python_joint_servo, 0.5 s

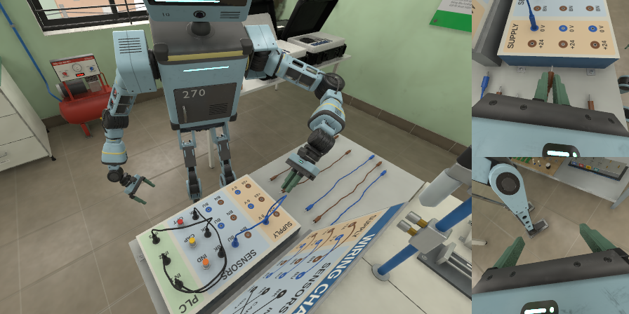R joints -6 31 -12 46 121 -53 34, 75 -374 481, 27 63 -73, 90 -44 -5, 110. L joints 84 56 -81 98 102 -38 124, 539 193 894, 30 -67 -68, -95 -23 -20, 11. Torso joints 454. Base. Camera 952 -153 1512, -69 24 -69, 31 95 3
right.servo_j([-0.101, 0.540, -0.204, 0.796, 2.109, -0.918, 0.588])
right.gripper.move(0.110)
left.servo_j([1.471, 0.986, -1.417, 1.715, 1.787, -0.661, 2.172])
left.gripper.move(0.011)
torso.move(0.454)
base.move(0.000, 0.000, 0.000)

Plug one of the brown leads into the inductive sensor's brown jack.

right.servo_j([-0.098, 0.538, -0.205, 0.790, 2.108, -0.919, 0.586])
left.servo_j([1.662, 0.894, -1.518, 1.863, 1.262, -0.756, 2.184])
left.gripper.move(0.000)
